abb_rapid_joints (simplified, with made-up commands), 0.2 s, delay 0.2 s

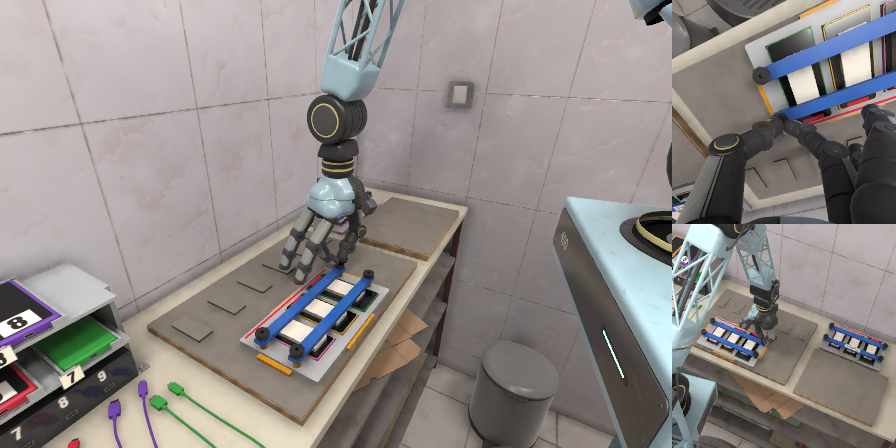R joints 23 33 5 128 -9 20 -67, 531 -162 77, -1 0 -100, 56 83 0, 0, tips 0 -13 176, 30 107 170, 0 9 178, -30 107 170. Torso joints 481. Camera 309 418 447, 33 -84 -43, -93 -37 1
MoveAbsJ [23.5,33.3,5.3,127.8,-8.9,19.7,-66.8], v10, fine, tool0;
g_MoveTo 0.0;
Set_thumb [0.0,-12.7,175.6];
Set_index [30.3,106.6,170.3];
Set_middle [0.0,8.9,178.1];
Set_ring [-30.3,106.9,170.1];
Set_torso [481.1];

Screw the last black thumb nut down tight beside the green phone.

MoveAbsJ [13.5,33.5,-6.3,127.4,10.0,20.2,-31.8], v300, fine, tool0;
Set_thumb [0.0,8.5,164.7];
Set_index [30.3,99.1,174.9];
Set_middle [0.0,-24.3,158.3];
Set_ring [-30.3,97.9,174.8];
